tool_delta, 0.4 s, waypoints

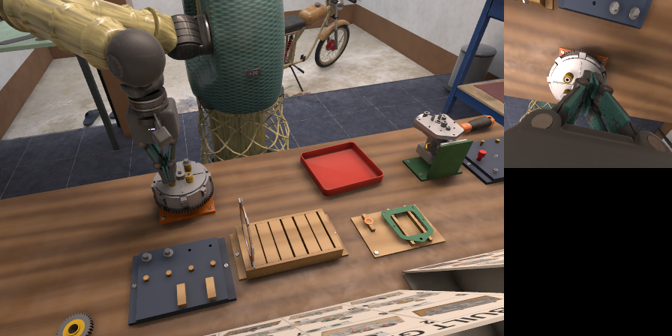R -187 416 490, 0 100 1, -99 0 -14, 0. Base. Camera 529, -3 65 76, 100 4 0

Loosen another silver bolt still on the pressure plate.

R500500500500500498510 B500500500
